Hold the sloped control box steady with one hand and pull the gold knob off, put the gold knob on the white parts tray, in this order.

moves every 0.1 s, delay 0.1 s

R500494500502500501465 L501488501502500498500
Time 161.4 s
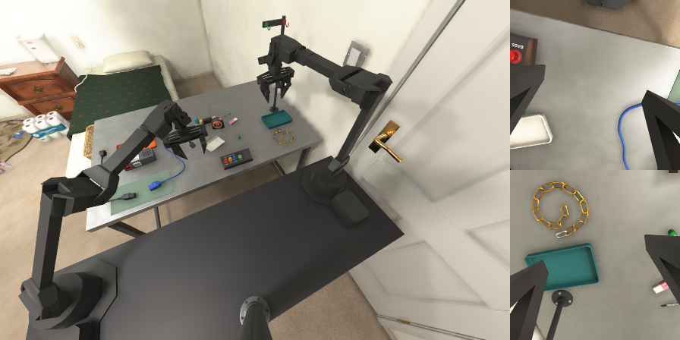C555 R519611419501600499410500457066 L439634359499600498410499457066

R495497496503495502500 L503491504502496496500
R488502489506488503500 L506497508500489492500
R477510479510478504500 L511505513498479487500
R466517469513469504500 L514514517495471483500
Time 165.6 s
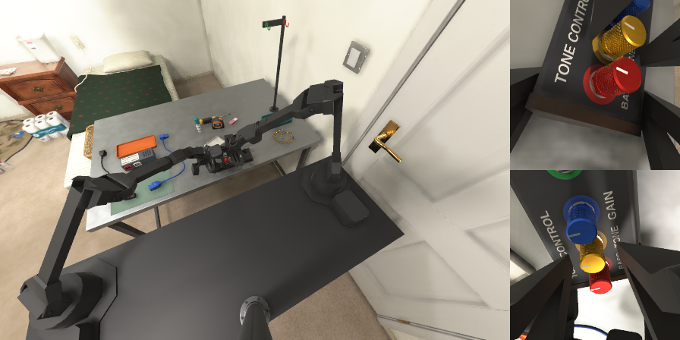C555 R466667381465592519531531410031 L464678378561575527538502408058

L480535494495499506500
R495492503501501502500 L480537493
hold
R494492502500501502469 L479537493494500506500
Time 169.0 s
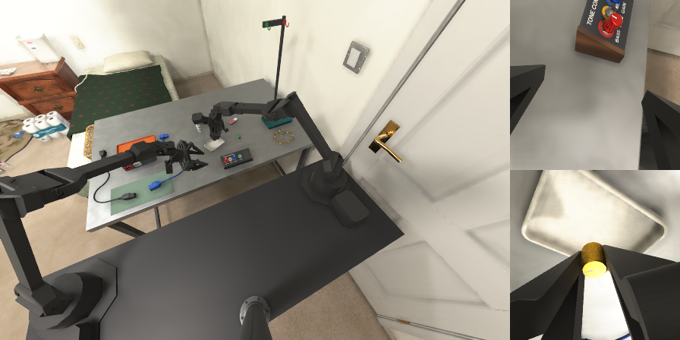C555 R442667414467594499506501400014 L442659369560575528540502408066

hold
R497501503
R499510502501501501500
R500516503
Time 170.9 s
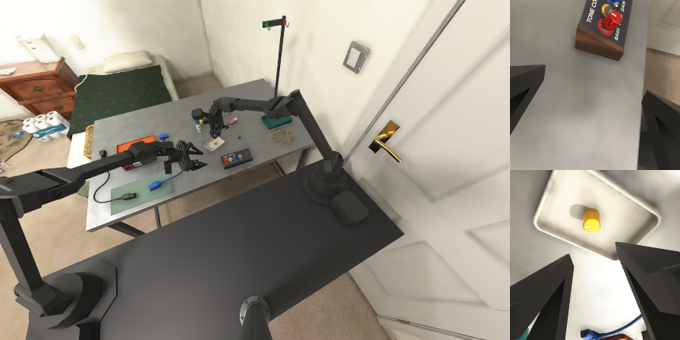C555 R443659415466594499505501400030 L441659369560575528540502408066

R500458504503500504500
hold
hold
hold
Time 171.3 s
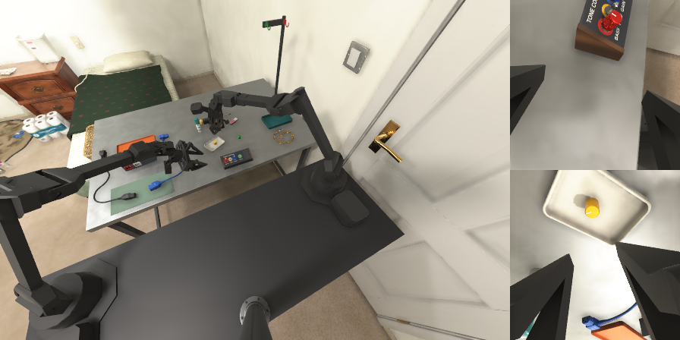C555 R445653415466594499505501400030 L441659369560575528540502408066

L502478503
hold
hold
hold
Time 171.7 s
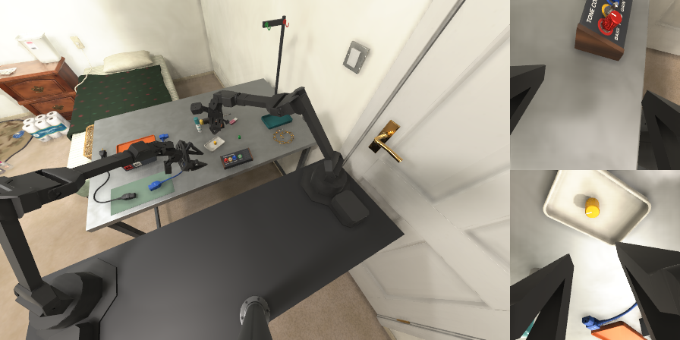C555 R445653415466594499505501400030 L441659369560575528540502408066

hold
hold
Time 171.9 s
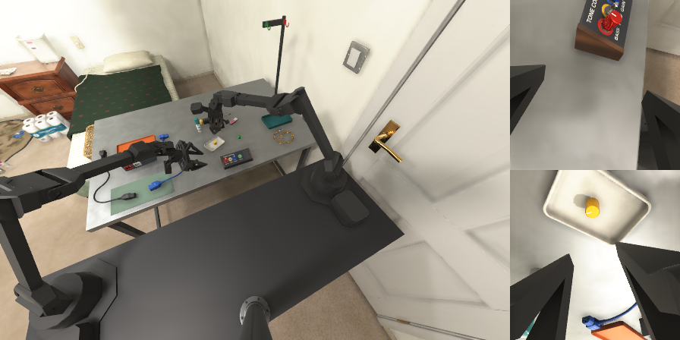C555 R445653415466594499505501400030 L441659369560575528540502408066

hold
hold
hold
hold
L502478503
done
